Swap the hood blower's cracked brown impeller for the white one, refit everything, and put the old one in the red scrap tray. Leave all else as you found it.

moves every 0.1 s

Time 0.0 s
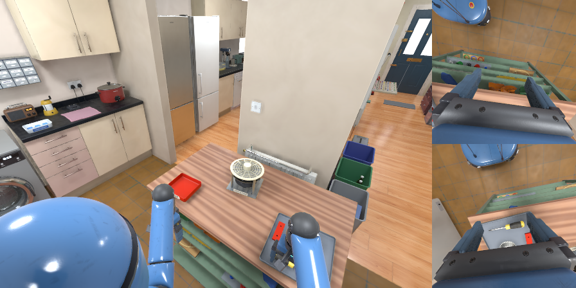C533 R563684331500600500421500561094e556649255 L454696372500600500421500561094e463662296 E538532

hold
B501502500
B504506500
B508512501
B511518501
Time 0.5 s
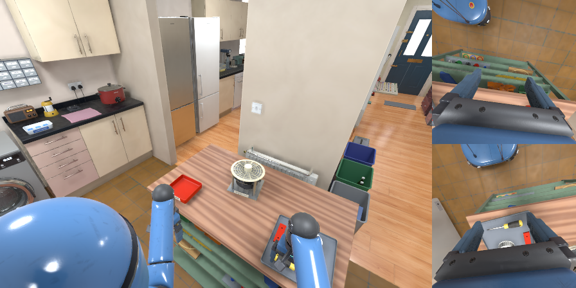C532 R563684332500600501421500561094e556650256 L454696373500600500421500561094e463662298 E538532

B515523502
B519529502
B522534502
B524538502
B526542503
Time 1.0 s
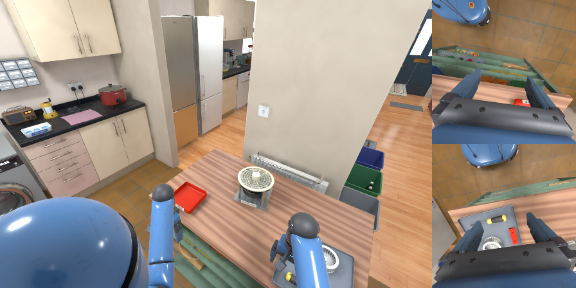C533 R563684331500600500421500561094e556650255 L454696372500600500421500561094e463662297 E538532

B529545503
B531549503
B533551503
B534554503
B535555503
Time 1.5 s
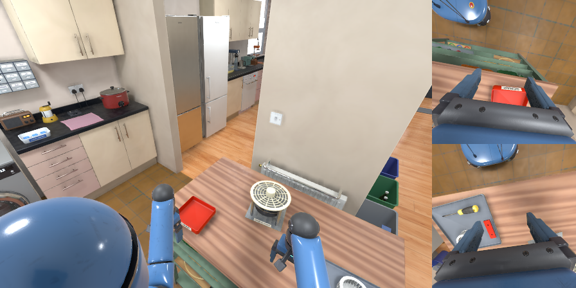C533 R563685331500600500421500561094e557649251 L454696372500600500421500561094e464662293 E538532

B536556503
B536556504
B536555504
B535555503
B534554503
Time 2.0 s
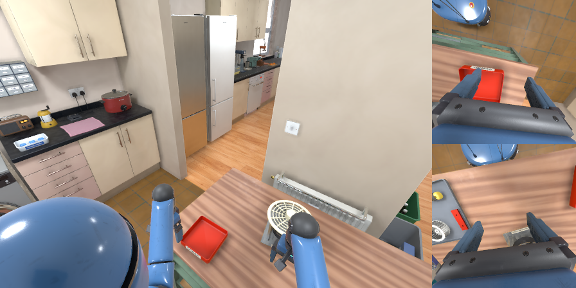C533 R563684331500600500421500561094e556649255 L454696372500600500421500561094e463662296 E538532

B532551503
B531548503
B529545503
B526541503
R501499498 B524537502
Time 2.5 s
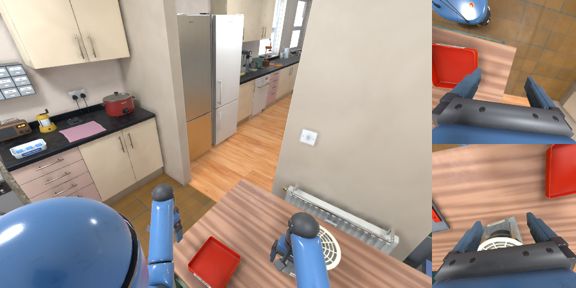C533 R563685331500600500421500561094e557649252 L454697372500600500421500561094e464662293 E538532

B521532502
B518527502
B514522502
B510517501
B507511500
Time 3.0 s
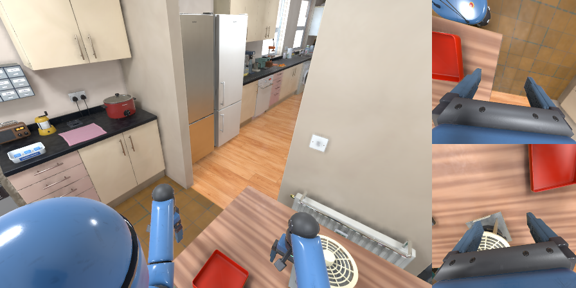C533 R563685330500600500421500561094e557649254 L454697371500600500421500561094e463662295 E538532

B503505500
hold
hold
hold
hold
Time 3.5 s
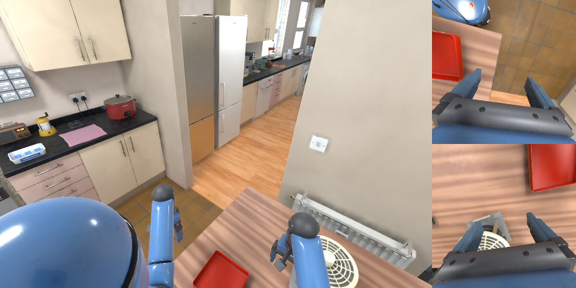C533 R563684331500600500421500561094e556649255 L454696372500600500421500561094e463662297 E538532

hold
hold
E488509
E462528
E428553
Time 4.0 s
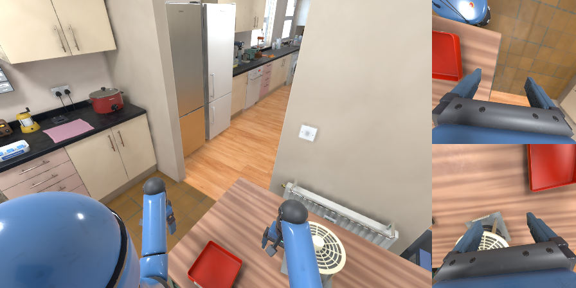C536 R553683336500600500416500554094e553648259 L441695367500600500416500554094e457660293 E533536

E399574
E386583
E392579
E416562
hold
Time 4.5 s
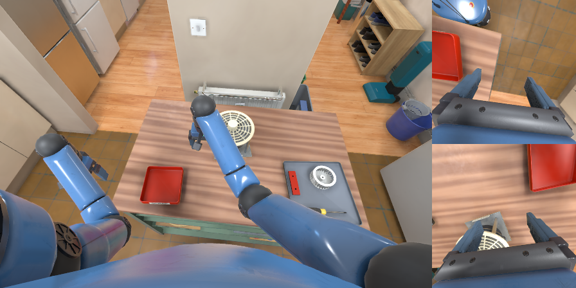C559 R488673350500600500400500502094e528638285 L376685318500600500400500502094e428651263 E502559

hold
hold
hold
hold
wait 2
R500511501499494504460 L513498507501501501474
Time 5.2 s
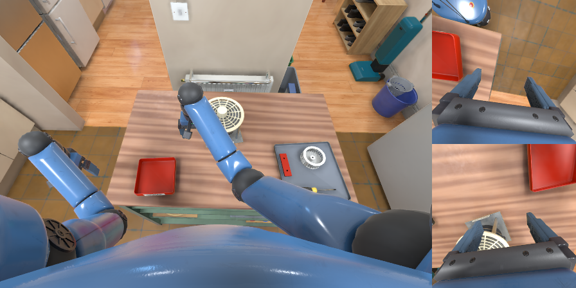C561 R482672350500600500400500498094e525637286 L372685313500600500400500497094e427650260 E499561

R501522501499488507460 L528497516502502502500
R510522499499486509460 L540496522502503502500
R519517497500485510500 L546494525502504501500
R525512496501485511467 L548494526503505501500
R527508495502486511500 L547495526503504501500
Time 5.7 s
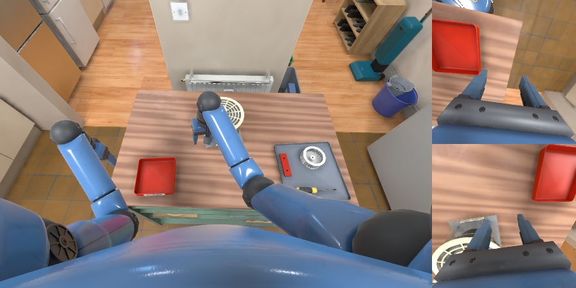C561 R489683349483599497406483472054e534643281 L393682325496600504400496504068e435652259 E499561

R528505495503487511500 L547495526502504500500
R528503495504487511500 L547495526502504499500
R529502496506487511500 L547495526502504499500
R530503497507488511500 L547495526501504499500
R531503499508489511500 L547495526501504499500
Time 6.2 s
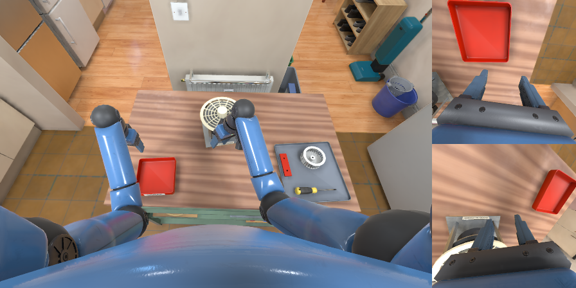C561 R505685347463593500421468448045e547650272 L419680340497600507401496511068e441651264 E499561

R532503501509490512500 L547495527501505499500
R532504503510491511500 L547495526500505499500
R532506504511493510500 L547494526499504499500
R531508507513494510500 L547495525499504499500
R530511511514494509500 L547495525499504499500
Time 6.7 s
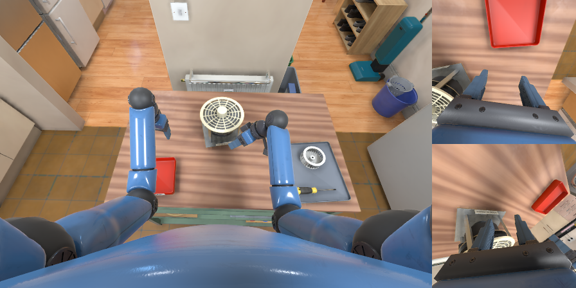C561 R523688349444582510438466429045e555652264 L445677354498600507402497520068e447647276 E499561

R527514515515496508500 L547494526500504499500
R524517519516498507500 L547494526501504499500
R519520522517499505500 L547495526501504499500
R514522524518500504500 L547495526501504499500
R510523526518501503500 L547495526501504498500
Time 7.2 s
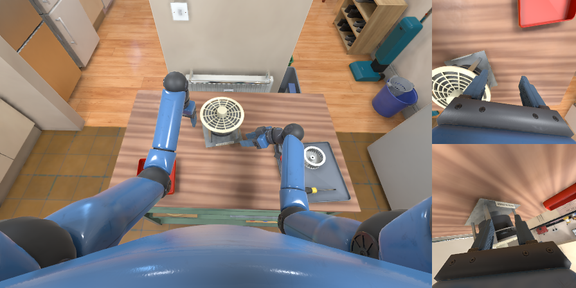C561 R534696358434569528445480419045e559652263 L469675367500600507404498526068e457639290 E499561

R506522527517502502500 L547494526501504498500
R502518522514503500500 L547494526501504499500
R500513514509503499500 L547495526502504499500
R499506507505502499500 L546494525502504499500
L544494523501504499500
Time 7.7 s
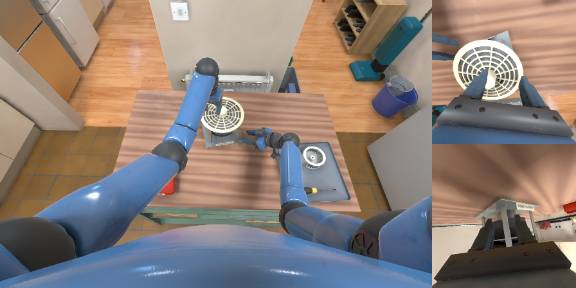C561 R536706370434558547442500419045e560652266 L498672383502600508406499534068e470625303 E499561

R500499499500500500500 L534495518501504499500
L522497513
L511498507501501499500
R499500500
hold
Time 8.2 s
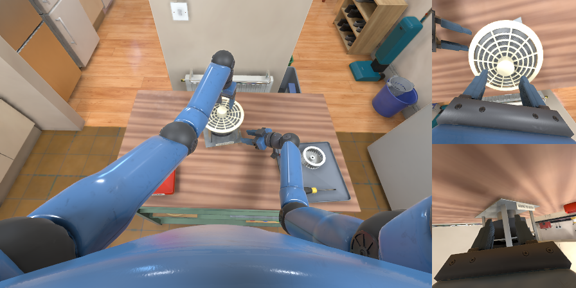C561 R536706370434558547442500419045e560652266 L509670389503600509408500538068e476614310 E499561

hold
hold
hold
hold
R500499500
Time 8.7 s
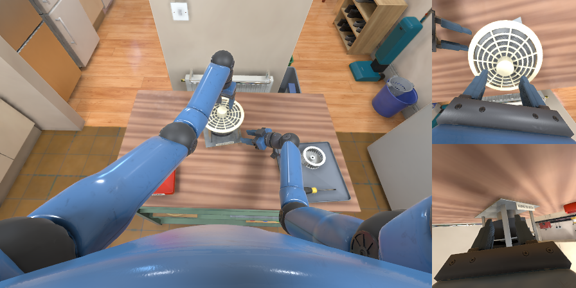C561 R536706370434558547442500419045e560652266 L509670389504599509407500538068e476614310 E499561

hold
hold
hold
R493504504500499500500 L499512499
R486509509 L498523499
R485512511 L498526500500499499500
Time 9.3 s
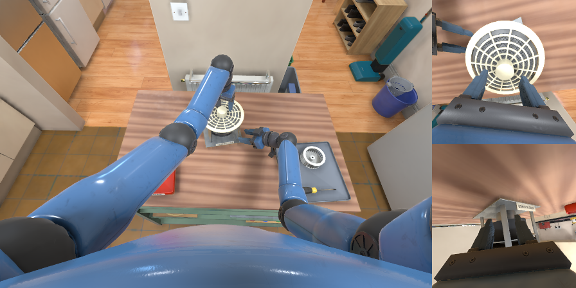C561 R533708372433558547443500418045e560651269 L508675389503600509407500538068e476615310 E499561

R487511509 L499524501
R489509508 L499520500
R490508506 L500515499
R495505503 L501508499
hold
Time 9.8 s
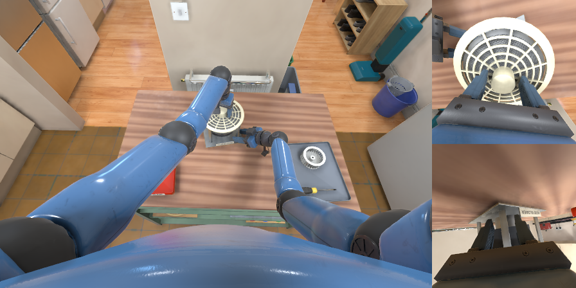C561 R528713375433558546443500418045e559649274 L508685389504599509407501537068e476614310 E499561

R500499500
R500499500500500500460 L500499500500500500460
R500499500500500500460 L499500500500500500460
R500499500500500500460 L499500500500500500460
hold
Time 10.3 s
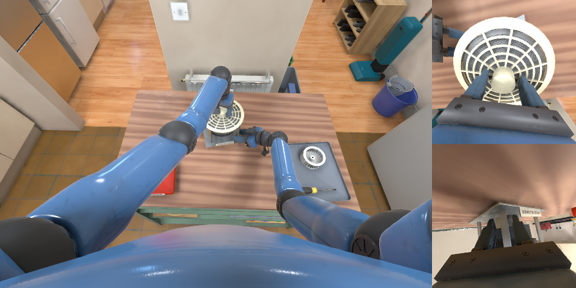C561 R528713376433558546443500418030e559649274 L508685389504599509407501537058e476613310 E499561

R500500499500500500463 L500499500500500500460
L501499499500500500460
R500500500 L499499500500500500490
L499499500500500500490
L499499500500500500490
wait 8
R491500490 L492500492
R483499479 L484500483
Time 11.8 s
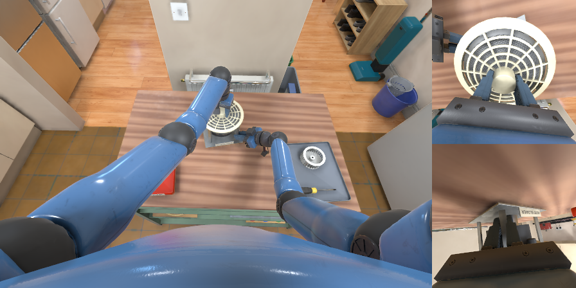C561 R527713375433558547443500418015e558650272 L508685389504599509407501537046e475616309 E499561

R478499473 L480500476
R477499472 L478500475
R477499473 L479500475
R479499475 L480500477
R482499478 L483500481
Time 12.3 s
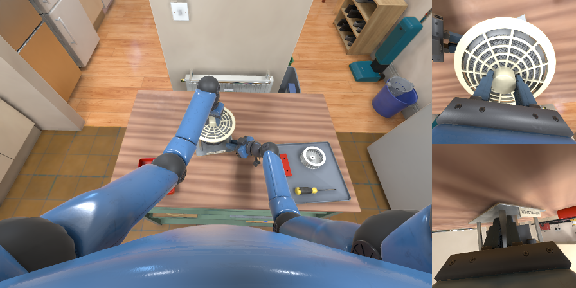C561 R516713362434559547442500419015e555654258 L497685375505599509408501538046e467634295 E499561

R485499482 L486500484
R491499488 L492500490
R496499494
hold
hold
R499501498 L499499500
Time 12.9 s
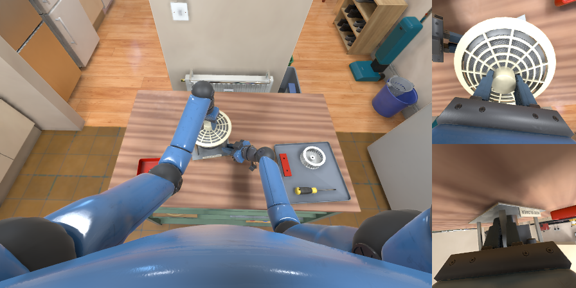C561 R512713357434559547442500419015e555654253 L493685371505599509408501538046e465638290 E499561

R500503499 L499497500
L499494500
L500490500
L500487500
L500483500
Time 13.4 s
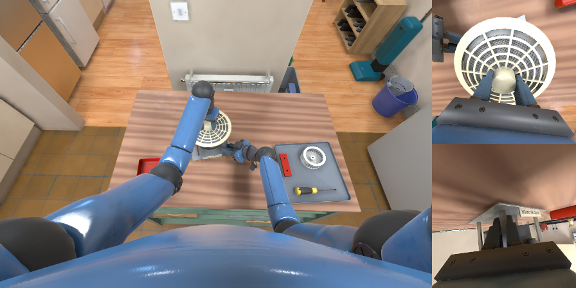C561 R512713357433558546443500418015e555654253 L493685370504599509407501537046e465638289 E499561

L500481500
R500503499500500500500 L500491499
L500492501
L500492501
hold
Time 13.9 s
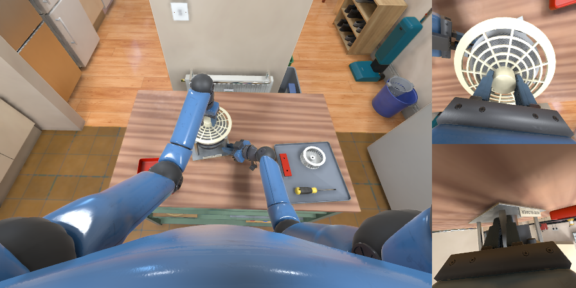C561 R512713358433558546443500418015e555654254 L493678371504599509407501537046e465637292 E499561

L501498500
hold
hold
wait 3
L501499500
hold
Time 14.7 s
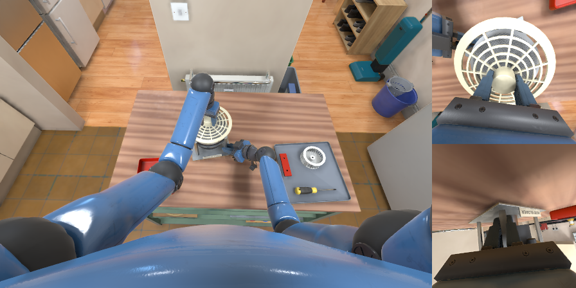C561 R512713358433558546443500418015e555654254 L493678371504599509407501537046e465636292 E499561

hold
hold
R500501499500500500521 L500489501
R500500499 L498477500500499500500
L490465500500497500500
R500499499 L480459499501494500500
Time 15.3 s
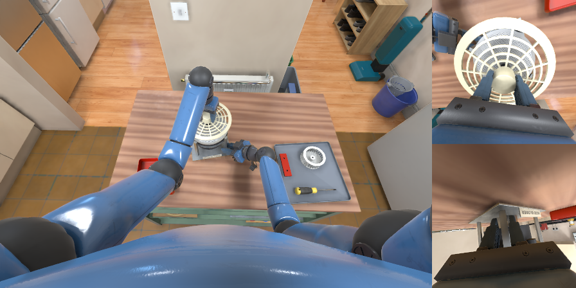C561 R512713357433558546443500418032e555654254 L491669371504599509406501535046e465635293 E499561

L468463499505493499500
R501498498 L457472501509493498500
R508492493 L450485501507493498500
R516485488 L447496501503493500500
R521483486498502500500 L449509501498494501500
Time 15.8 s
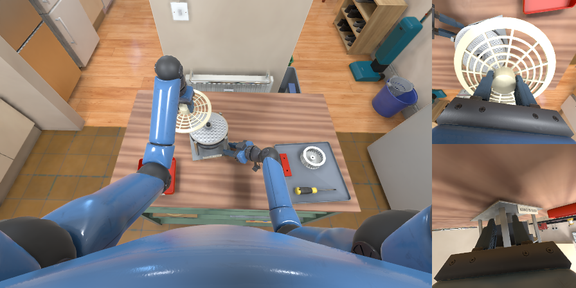C561 R516710355433558547443500418036e556655250 L468657371505598520403500522046e455639291 E499561

R523484485495504501503 L452520501494494501500
R524487485491507501500 L457529501493493501500
R526491486487510501500 L463536501494493501500
R526494486486512501500 L469542502496493501500
R526496486487513501500 L474545503499493500500
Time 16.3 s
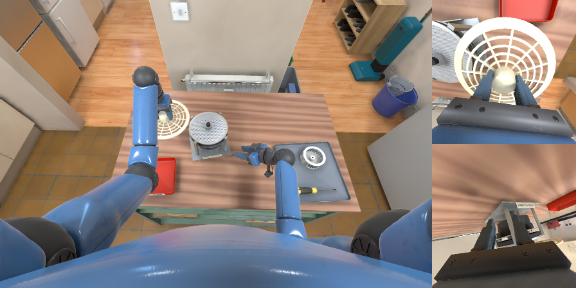C561 R530703346439566545431485429039e555655241 L445674372502600509400501510046e446639290 E499561

R526497486487513501500 L479547504500493500500
R526497486487513501500 L484549504501493501500
R526498487487513500500 L489551504501493501500
R526499488488514500500 L493551504500493500500
R526499488488514500500 L496549504500494500500
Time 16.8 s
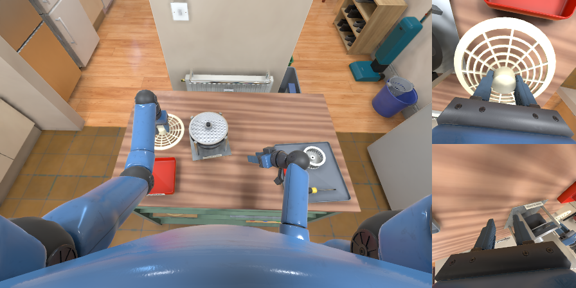C561 R544702339450576542416470455039e554655237 L436703374500600509400501496046e443640290 E499561

R525500488488514500500 L498545504501495500500
R524500488489515500500 L499534503501496500500
R523499488490515500500 L501521501
R524499488490515500500 L502509500
R524500488489515500500
